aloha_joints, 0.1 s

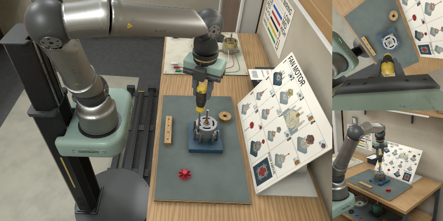R joints -87 -30 -76 113 -29 76 -46, 412 -75 259, 1 2 -100, 92 -40 1, 31. Torso joints 469. Base. Camera 342 -717 802, -5 72 -69, 100 5 -2
[-1.514, -0.519, -1.332, 1.973, -0.508, 1.319, -0.810, 0.28, 0.469, 0.000, 0.000, 0.000]

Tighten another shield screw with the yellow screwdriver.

[-1.452, -0.375, -1.378, 1.978, -0.388, 1.251, -0.465, 0.20, 0.470, 0.000, 0.000, 0.000]
